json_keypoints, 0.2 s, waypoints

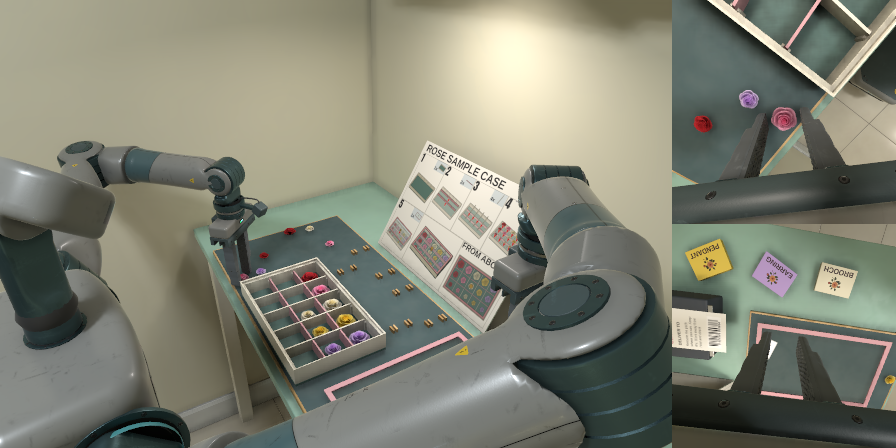R 627 -255 173, 0 0 -100, -99 13 0, 34. L 441 397 31, 0 0 -100, -80 -60 0, 43. Base. Camera 76 -582 727, 48 73 -49, 82 -57 -5
{"right": {"points": [626.5, -255.0, 293.0, 653.8, -258.4, 173.1, 600.5, -251.3, 172.8]}, "left": {"points": [440.8, 397.2, 150.7, 415.7, 378.4, 30.7, 466.1, 416.0, 30.8]}, "base": [0.0, 0.0, 0.000]}

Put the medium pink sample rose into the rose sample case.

{"right": {"points": [626.6, -255.2, 292.9, 653.8, -258.4, 173.0, 600.5, -251.3, 172.8]}, "left": {"points": [440.2, 397.2, 147.0, 415.2, 378.3, 26.9, 465.7, 415.9, 27.0]}}
